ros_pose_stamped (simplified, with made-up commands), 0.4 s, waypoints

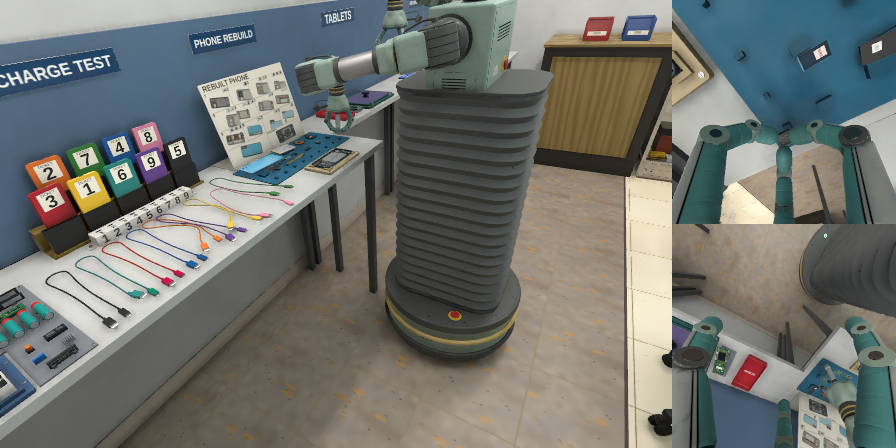R 380 -248 1081, 0 0 -100, 0 100 0, 142, tips 0 -82 147, 71 41 147, -71 41 147. L 490 24 832, 0 0 -100, 100 -1 0, 15, tips 0 15 133, 14 -7 133, -14 -8 133. Base. Camera -298 1200 1310, 49 -68 -54, -84 -54 -8
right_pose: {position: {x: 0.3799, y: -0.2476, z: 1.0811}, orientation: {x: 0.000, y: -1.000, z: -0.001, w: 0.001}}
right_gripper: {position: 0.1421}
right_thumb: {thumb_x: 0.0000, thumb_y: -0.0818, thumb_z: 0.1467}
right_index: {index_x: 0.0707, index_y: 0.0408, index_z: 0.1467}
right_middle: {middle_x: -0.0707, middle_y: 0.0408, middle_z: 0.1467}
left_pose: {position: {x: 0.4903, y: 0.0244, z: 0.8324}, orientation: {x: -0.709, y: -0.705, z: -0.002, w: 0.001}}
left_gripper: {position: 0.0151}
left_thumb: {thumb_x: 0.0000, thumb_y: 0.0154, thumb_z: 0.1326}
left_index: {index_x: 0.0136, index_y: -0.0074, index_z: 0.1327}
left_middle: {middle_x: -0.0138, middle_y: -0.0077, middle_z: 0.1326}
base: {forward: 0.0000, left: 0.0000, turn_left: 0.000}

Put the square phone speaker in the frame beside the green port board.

right_pose: {position: {x: 0.3797, y: -0.2471, z: 1.0813}, orientation: {x: 0.000, y: -1.000, z: 0.000, w: 0.001}}
left_pose: {position: {x: 0.4449, y: 0.1076, z: 0.8357}, orientation: {x: -0.709, y: -0.705, z: -0.003, w: 0.001}}
left_gripper: {position: 0.0000}
left_thumb: {thumb_x: 0.0000, thumb_y: 0.0134, thumb_z: 0.1311}
left_index: {index_x: 0.0095, index_y: -0.0058, index_z: 0.1301}
left_middle: {middle_x: -0.0095, middle_y: -0.0057, middle_z: 0.1300}
base: {forward: 0.0000, left: -0.0001, turn_left: 0.000}
